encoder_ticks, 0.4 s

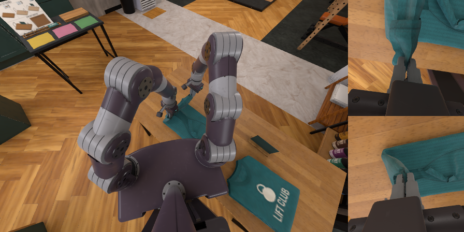R joints 8 41 2 105 0 32 48, 468 -248 209, 0 0 -100, -84 -55 0, 7. L joints -41 29 18 103 0 30 -15, 346 -62 209, -1 1 -100, -83 -55 0, 8. Torso joints 826. Base. Camera 5 -15 862, 44 -10 -89, -21 -98 0
2141,2509,2069,3245,2050,2416,2598,7,1578,2378,2252,3224,2048,2394,1874,8,826,0,0,2048

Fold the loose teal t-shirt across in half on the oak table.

2138,2513,2068,3240,2048,2419,2602,8,1583,2381,2252,3222,2051,2394,1868,8,826,-88,-58,2048
